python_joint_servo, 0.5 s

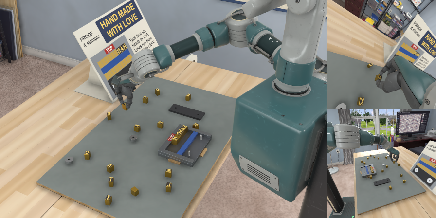R joints 94 23 -106 90 -125 66 -99, 638 -1 92, 1 -2 -100, 100 -4 1, 6, tips 15 32 124, 16 61 125, 7 45 64, -10 42 58, -21 41 52. Torso joints 750. Camera -283 707 885, 59 -57 -58, -70 -72 0
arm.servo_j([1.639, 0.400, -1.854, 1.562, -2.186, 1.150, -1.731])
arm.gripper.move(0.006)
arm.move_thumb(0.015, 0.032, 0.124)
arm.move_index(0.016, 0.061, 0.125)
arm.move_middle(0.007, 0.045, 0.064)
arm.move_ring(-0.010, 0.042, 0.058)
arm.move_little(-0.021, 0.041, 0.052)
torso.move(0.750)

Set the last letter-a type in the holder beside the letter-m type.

arm.servo_j([1.669, 0.562, -1.889, 2.066, -2.308, 1.253, -1.598])
arm.gripper.move(0.000)
arm.move_thumb(0.016, 0.038, 0.122)
arm.move_index(0.016, 0.056, 0.124)
